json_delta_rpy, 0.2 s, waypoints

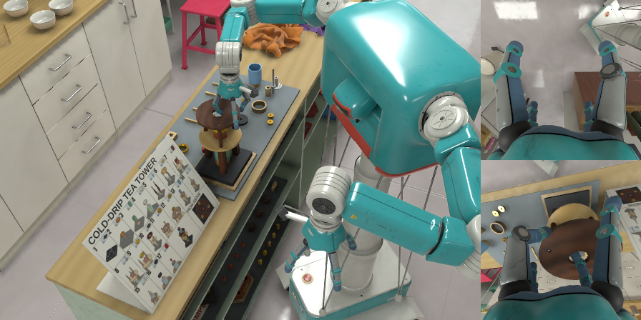R 380 -268 1063, 1 -1 -100, 99 -17 1, 45, tips 0 -27 122, 81 0 120, 0 31 123, -75 0 122. L 405 398 1213, 0 0 -100, 0 -100 0, 126, tips 0 73 123, 73 0 123, 0 -73 123, -73 0 123. Base. Camera 710 884 2118, -20 -65 -73, -94 34 -5

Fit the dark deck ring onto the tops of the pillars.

{"right": {"position": {"x": -0.2, "y": 0.1, "z": -8.7}, "rotation": {"roll": 0.0, "pitch": -0.1, "yaw": 0.0}, "grip": 0.24, "thumb": {"thumb_x": 0.0, "thumb_y": 31.6, "thumb_z": -19.2}, "index": {"index_x": 4.5, "index_y": 0.0, "index_z": -3.1}, "middle": {"middle_x": 0.0, "middle_y": -46.0, "middle_z": -31.0}, "ring": {"ring_x": -0.5, "ring_y": 0.0, "ring_z": -0.4}}, "left": {"position": {"x": -0.3, "y": -0.2, "z": 0.2}}, "base": {"forward": -0.1, "left": 0.0, "turn_left": 0.0}}
